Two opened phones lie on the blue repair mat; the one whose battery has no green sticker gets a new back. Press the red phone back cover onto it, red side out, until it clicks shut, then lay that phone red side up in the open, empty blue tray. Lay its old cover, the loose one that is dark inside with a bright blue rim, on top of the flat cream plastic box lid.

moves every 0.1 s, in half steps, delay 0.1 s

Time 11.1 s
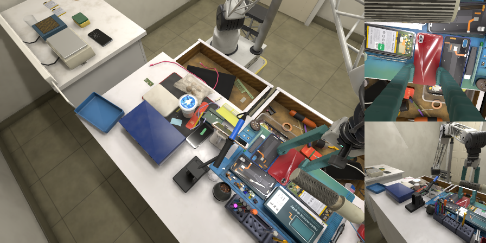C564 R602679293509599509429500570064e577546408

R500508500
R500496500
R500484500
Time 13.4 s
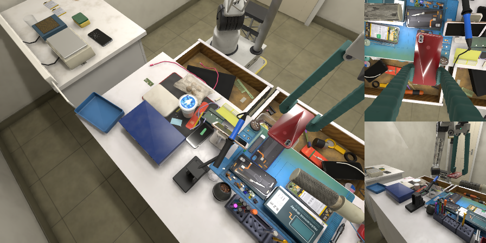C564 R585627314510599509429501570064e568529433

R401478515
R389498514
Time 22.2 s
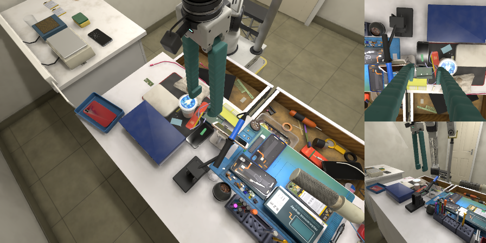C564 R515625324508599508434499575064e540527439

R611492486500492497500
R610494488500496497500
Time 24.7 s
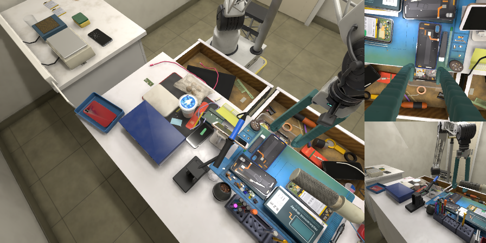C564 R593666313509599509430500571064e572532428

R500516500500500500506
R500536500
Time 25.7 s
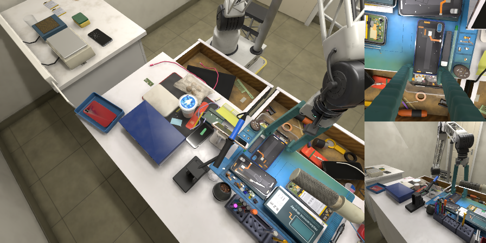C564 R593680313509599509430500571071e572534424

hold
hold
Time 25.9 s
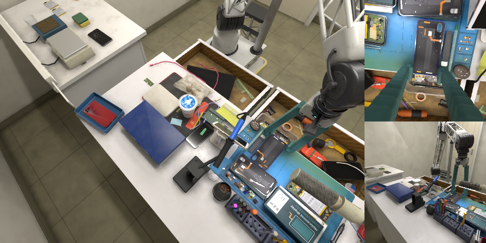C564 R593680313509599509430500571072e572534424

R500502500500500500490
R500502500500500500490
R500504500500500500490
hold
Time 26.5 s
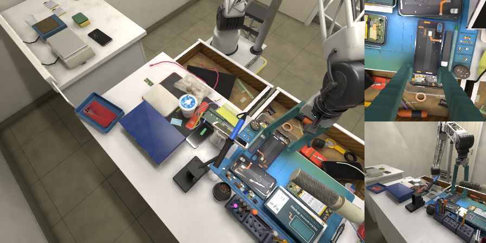C564 R593680313509599509430500571072e572534424

hold
hold
R500482500
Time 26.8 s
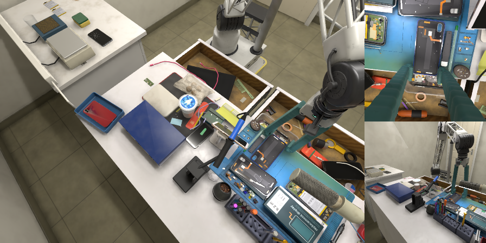C564 R593680313509599509430500571071e572534424

R500456500
R497422500
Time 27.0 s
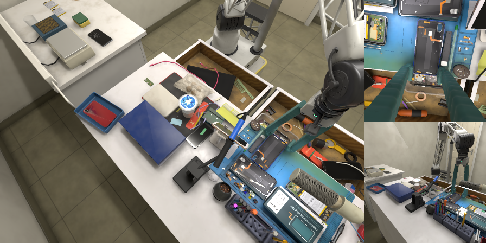C564 R593678313509599509430500571071e572534425

R494404500
R490390499
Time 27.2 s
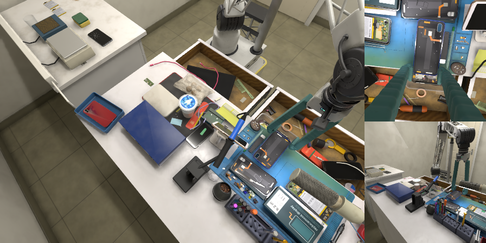C564 R593669313509599509430500571071e572532427

R486388498
R484388499
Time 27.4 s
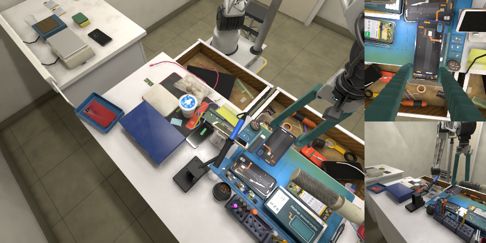C564 R592657312509599508430500571071e571531429

R483388501
R483388506
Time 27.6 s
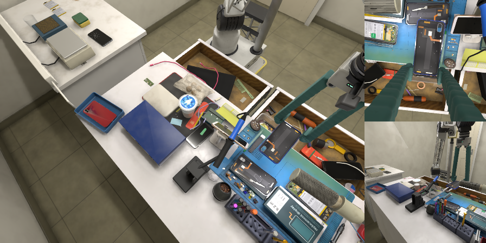C564 R590645312509599508430501571071e570530431

R476394514
R454412526
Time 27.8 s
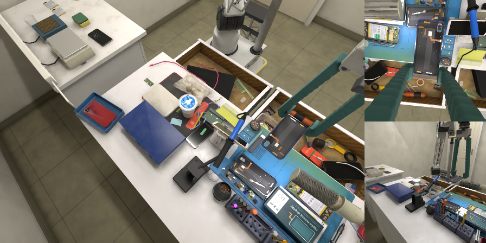C564 R588633313509599508430501571071e570529432

R430436536
R411468543
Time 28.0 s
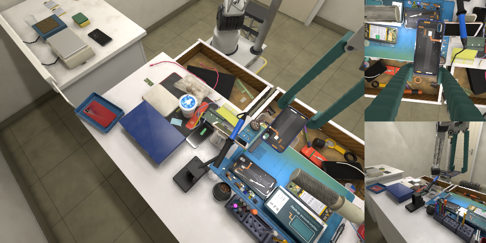C564 R583625316509599508430501571071e568528435

R401492544
R397504546501498501500
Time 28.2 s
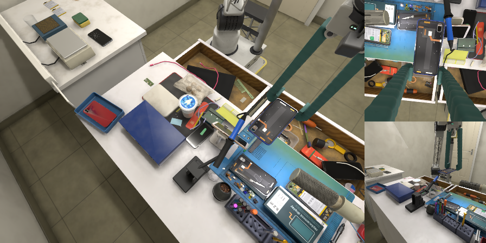C564 R573622321511599508430501571071e564525439

R395504547
R395504547502492504500
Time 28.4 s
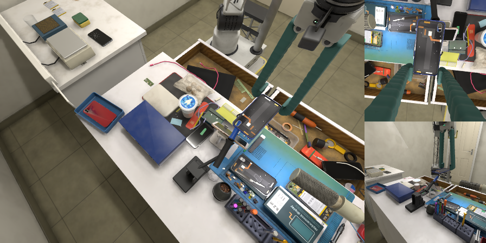C564 R562623326511599509429502571071e559523444

R397506546502486504500
R397510546502480504500
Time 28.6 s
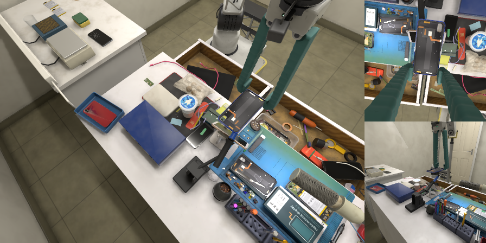C564 R554623330511599509428502569071e556521448

R397512546500476506500
R401514544500468506500
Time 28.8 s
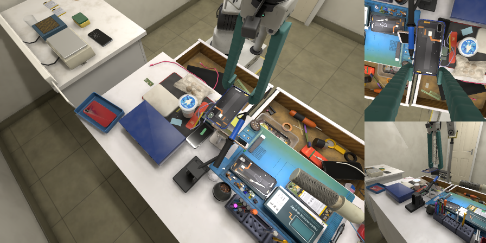C564 R540625336510599510422502562071e552520452

R404514544502464504500
R411516540502462504500
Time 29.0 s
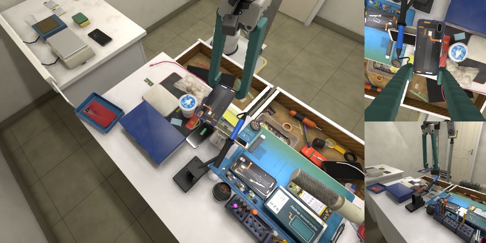C564 R530626341509599510415502553071e550519455

R419516534502460504500
R426516532500460506500
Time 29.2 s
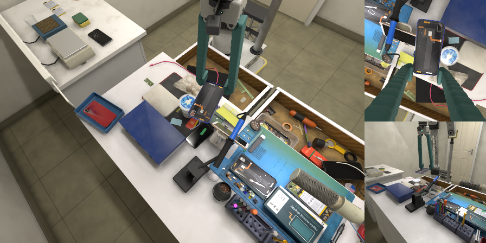C564 R520628345507599511409502540071e547519457

R429516532502460504500
R429514532500462503500
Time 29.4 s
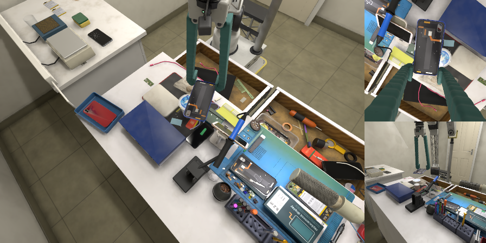C564 R513630348505599512404501526071e545518458

R427516531500462503500
R427514531500462503500
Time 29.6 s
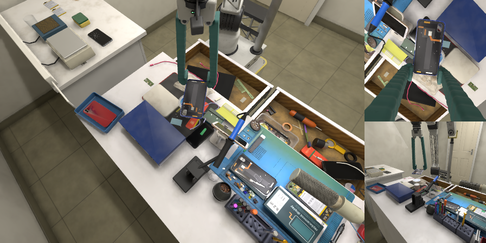C564 R505631352503599513401502513071e544518459

R429514532500462503500
R429514532500462503500
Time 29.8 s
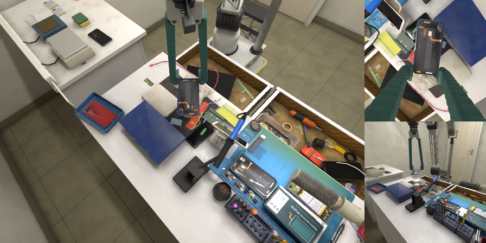C564 R497633355502599513400502498071e542518461

R429514532499460504500
R428516533502460504500
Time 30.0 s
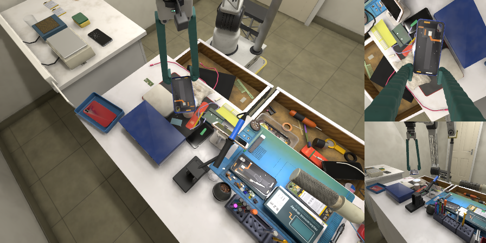C564 R490635359500599512401502484071e540517463

R429514532500462503500
R429516532500462503500
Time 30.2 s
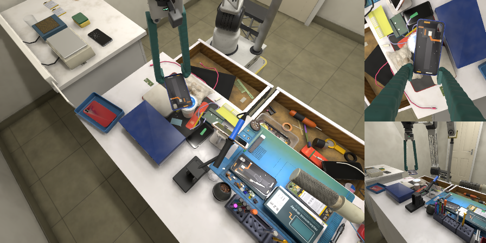C564 R482636362498599512405501470071e539517465

R429516532500462503500
R427520531500462503500
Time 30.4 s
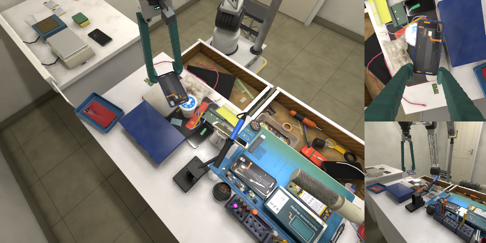C564 R476637365497599512408501460071e538516467

R427528531500462503500
R430548531499464504500
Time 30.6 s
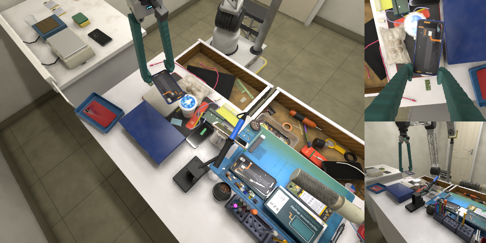C564 R467640369495599511417502445071e536516468

R436566528499468504500
R453580521502478504500
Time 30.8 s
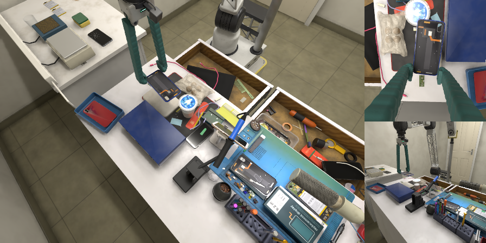C564 R460646372493599509425501434071e534516470

R474580514502488504500
R489564506
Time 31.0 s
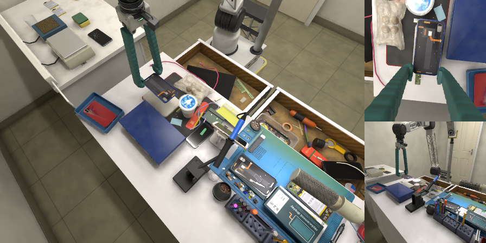C564 R455655374492599509429501429071e532517469

R496540502
R497518500
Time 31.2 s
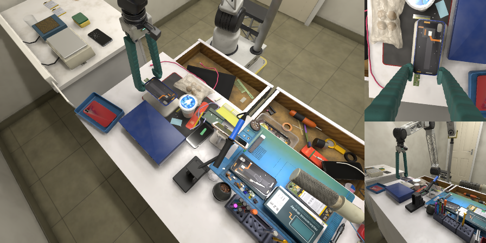C564 R454661375491599510430500428071e531517468

R499506501
hold
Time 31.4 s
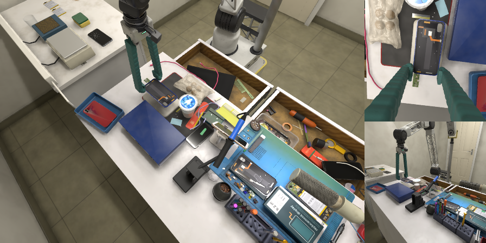C564 R454663375490599509430500428071e531517467

hold
R500516500
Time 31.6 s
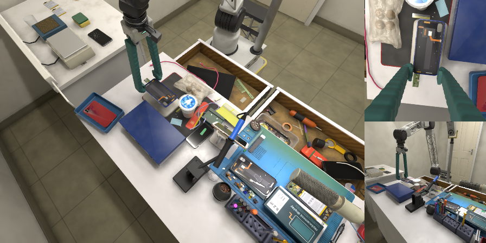C564 R454663375490599509430500428071e531517468

R500534500
R500546500
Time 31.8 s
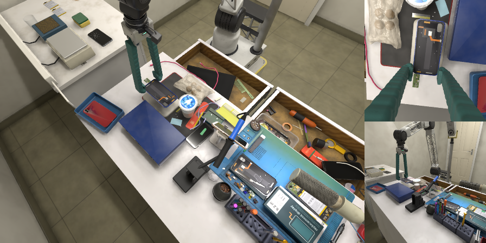C564 R454665375490599509430500428071e530518467

R499546501
R499540501
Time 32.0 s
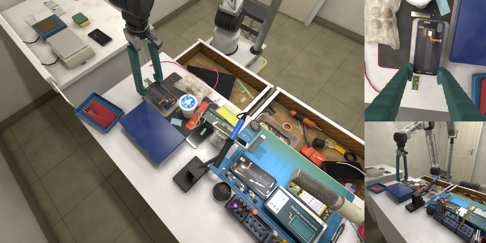C564 R454670375490599510430500428071e529518466

R500528500
R500518500
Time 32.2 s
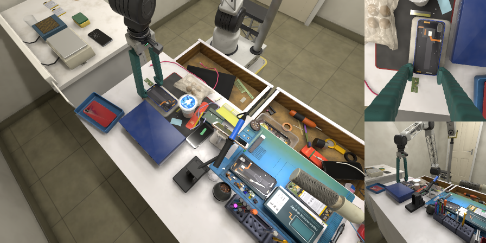C564 R454674375490599509430500428071e529519465

R500514500
hold
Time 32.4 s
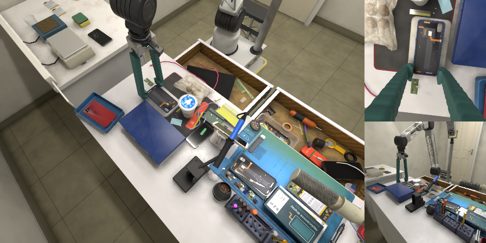C564 R454676375490599509430500428071e528519464

hold
R500502500500500500515
hold
R500500500
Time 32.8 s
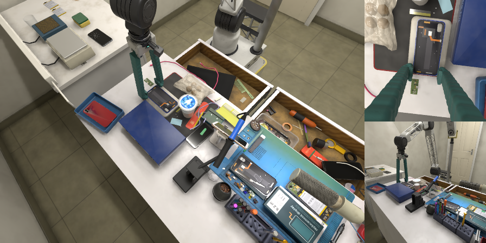C564 R454676375491599509430500428071e528519464

hold
hold
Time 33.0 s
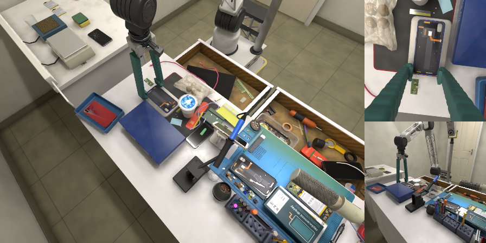C564 R454676375490599509430500428073e528519464

hold
hold
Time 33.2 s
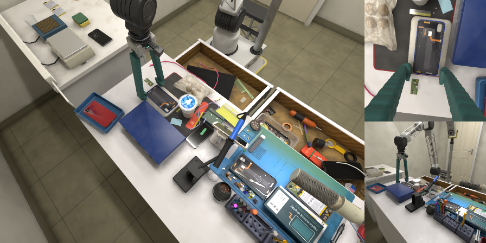C564 R454676375491599509430500428087e528519464

hold
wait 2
R500486500
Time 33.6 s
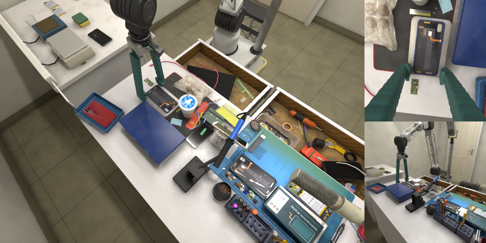C564 R454676375490599509430500428087e528519464

R500470500
R500452500
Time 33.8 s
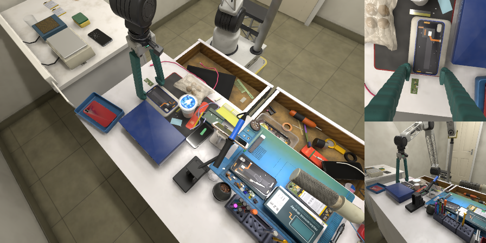C564 R454674375490599509430500428087e528519464

R500440500
R500422500
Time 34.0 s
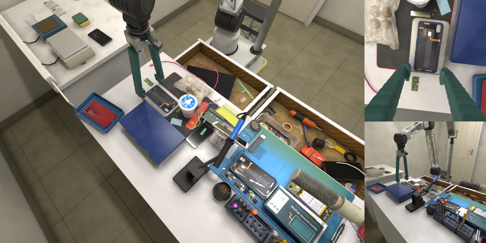C564 R454669375490599509430500428087e529518466

R500412500
R500416500
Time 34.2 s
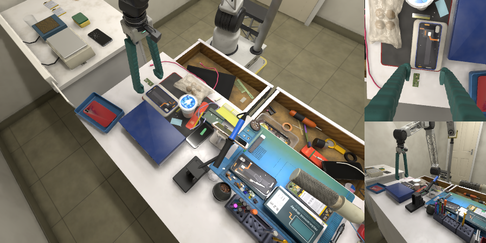C564 R454660375490599509430500428087e531517468

R499428501
R499448501
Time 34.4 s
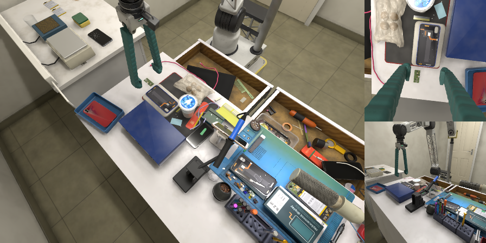C564 R454651375490599509430500428087e532516470

R500466500
R501484499
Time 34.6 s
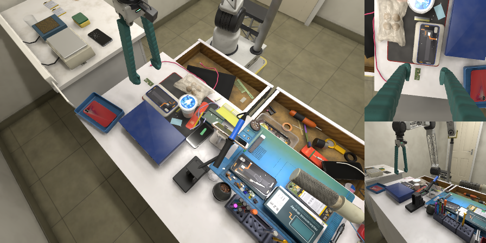C564 R454646375490599509430500428087e533516471

hold
hold
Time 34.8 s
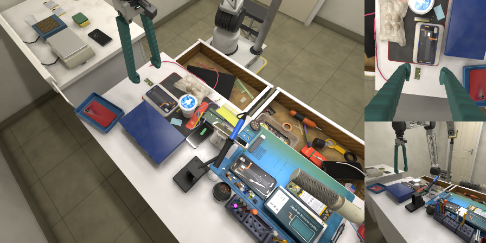C564 R454645375490599509430500428087e533516471

hold
hold
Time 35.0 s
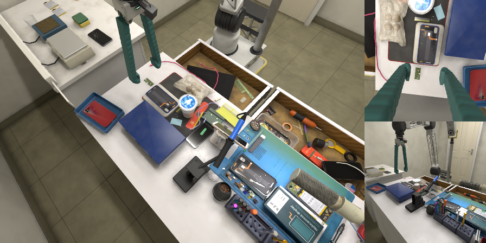C564 R454645375490599509430500428087e533516471

hold
hold
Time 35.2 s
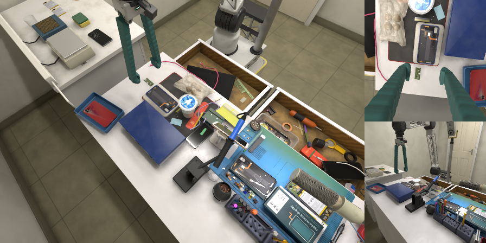C564 R454645375490599509430500428087e533516471

hold
hold
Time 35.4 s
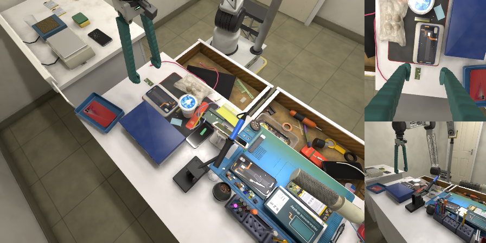C564 R454645375490599509430500428087e533516471

hold
hold
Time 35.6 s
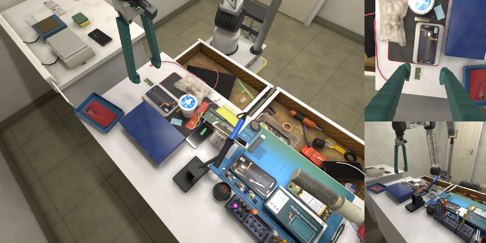C564 R454645375490599509430500428087e533516471

done
